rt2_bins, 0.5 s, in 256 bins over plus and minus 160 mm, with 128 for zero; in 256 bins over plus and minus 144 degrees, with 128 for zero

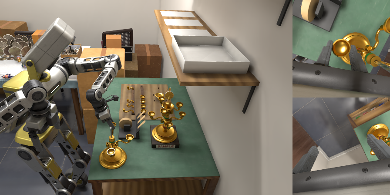R 280 -319 348, 0 0 -100, 0 100 0, 110. L 415 -9 165, 35 13 -93, 45 -89 5, 37. Base. Camera 735 -818 966, -14 80 -58, 98 21 5

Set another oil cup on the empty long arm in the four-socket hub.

0 128 128 128 128 128 128 0 128 128 125 128 128 128 136 128 128 128
